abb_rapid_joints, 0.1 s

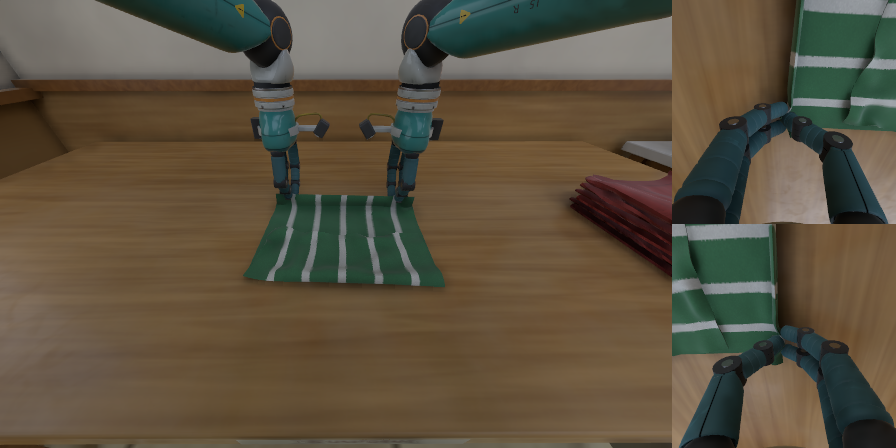R joints 82 30 -77 55 -94 78 -139, 575 -121 838, 0 0 -100, 100 -1 0, 0, tips 0 -8 145, 12 5 147, -12 4 147. L joints 89 24 -93 46 -79 72 -144, 583 93 837, -1 0 -100, -100 3 1, 0, tips 0 6 145, 12 -4 147, -12 -4 147. Torso joints 488. Base. Head 0 38. Camera 194 0 1058, 79 0 -62, 0 -100 0
T_ROB_R: MoveAbsJ [81.5,29.8,-76.7,54.5,-94.5,78.2,-138.7], vmax, fine, tool0;
T_ROB_R: g_MoveTo 0.0;
T_ROB_R: Set_thumb [0.0,-8.5,145.2];
T_ROB_R: Set_index [11.5,4.7,147.0];
T_ROB_R: Set_middle [-11.5,3.6,146.6];
T_ROB_L: MoveAbsJ [89.1,23.9,-92.6,45.7,-78.7,71.9,-143.9], vmax, fine, tool0;
T_ROB_L: g_MoveTo 0.0;
T_ROB_L: Set_thumb [0.0,5.7,144.8];
T_ROB_L: Set_index [11.5,-4.1,146.7];
T_ROB_L: Set_middle [-11.5,-4.2,146.6];
Set_torso [488.1];
Set_base [0.0,0.0,0.0];
Set_head [-0.1,38.0];

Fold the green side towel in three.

T_ROB_R: MoveAbsJ [81.8,31.8,-76.7,59.1,-94.5,79.1,-136.0], vmax, fine, tool0;
T_ROB_R: Set_thumb [0.0,18.4,129.5];
T_ROB_R: Set_index [11.5,-17.4,135.0];
T_ROB_R: Set_middle [-11.5,-17.7,135.0];
T_ROB_L: MoveAbsJ [90.0,26.5,-92.7,50.8,-78.9,72.0,-141.4], vmax, fine, tool0;
T_ROB_L: Set_thumb [0.0,-20.2,129.0];
T_ROB_L: Set_index [11.5,17.7,134.9];
T_ROB_L: Set_middle [-11.5,17.5,134.8];
Set_base [0.0,0.1,0.0];
